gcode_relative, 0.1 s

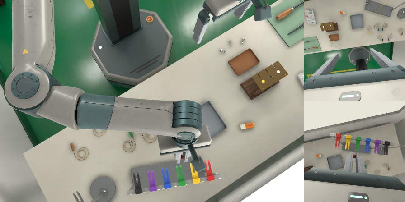R 773 -210 1137, 31 -12 -94, -38 -93 0, 11. L 520 58 1284, 0 0 -100, 0 -100 0, 128. Camera 712 -276 1931, -17 10 -98, 53 85 0

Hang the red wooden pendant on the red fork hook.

T1 G91 G1 X4.9 Y13.3 Z-0.1 A-0.2 B-0.1 C0.0 S0.0
